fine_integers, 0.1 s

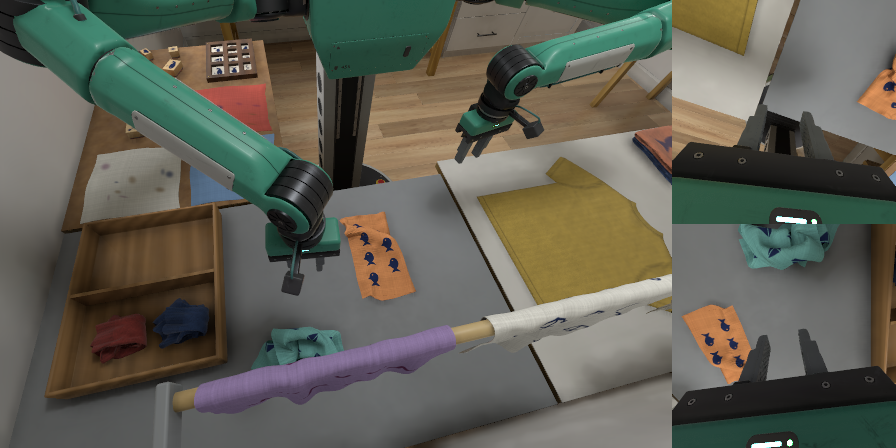R 588 -265 192, 0 0 -100, -12 -99 0, 35. L 387 166 179, 0 0 -100, 18 -98 0, 40. Base. Camera 826 -283 719, -50 15 -85, 24 97 3
58783,-26484,19183,31347,-1959,-2,3476,38696,16561,17945,31259,2910,-46,4008,0,0,0

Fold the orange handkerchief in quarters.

58743,-26461,19203,31349,-1957,-4,3476,38785,14388,17087,31009,4893,-66,3899,6,-1,-1
